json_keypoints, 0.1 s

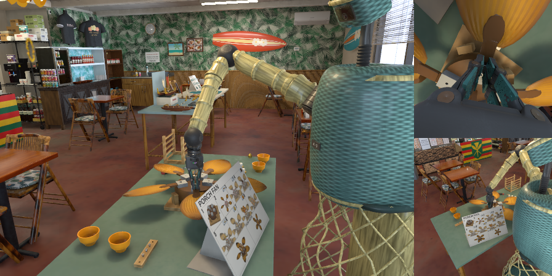R 623 -312 893, -1 0 -100, 100 -6 -1, 9. Base. Camera 752 984 1491, -14 -95 -27, -99 15 -2
{"arm": {"points": [624.1, -312.7, 1013.4, 608.6, -311.4, 893.5, 637.8, -313.3, 893.3]}, "base": [0.0, 0.0, 0.000]}

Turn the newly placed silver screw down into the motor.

{"arm": {"points": [629.7, -315.8, 1013.0, 620.5, -309.9, 893.1, 637.7, -320.1, 892.9]}}
